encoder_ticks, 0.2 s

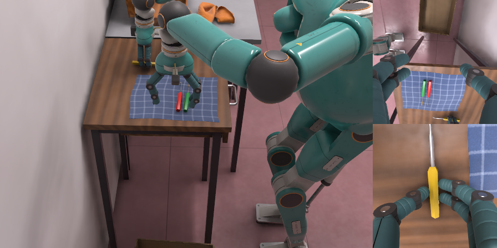R joints 72 37 -48 74 61 -94 -40, 563 -162 778, 0 -2 -100, 10 99 -2, 12, tips 0 -16 146, 12 13 147, -12 13 147. L joints 96 74 -73 111 -84 86 59, 461 231 939, 0 0 -100, 100 0 0, 73, tips 0 46 145, 12 -45 147, -12 -45 147. Torso joints 445. Base. Camera 441 1136 1693, -1 -73 -68, -100 0 2
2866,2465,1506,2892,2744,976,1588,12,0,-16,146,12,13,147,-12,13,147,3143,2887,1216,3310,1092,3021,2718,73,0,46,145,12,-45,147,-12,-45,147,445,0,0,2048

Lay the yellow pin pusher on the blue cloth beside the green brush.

2882,2476,1512,2926,2758,940,1595,0,0,-6,142,12,9,145,-12,9,145,3143,2888,1216,3310,1092,3021,2718,50,0,35,145,12,-33,147,-12,-33,147,445,0,0,2048
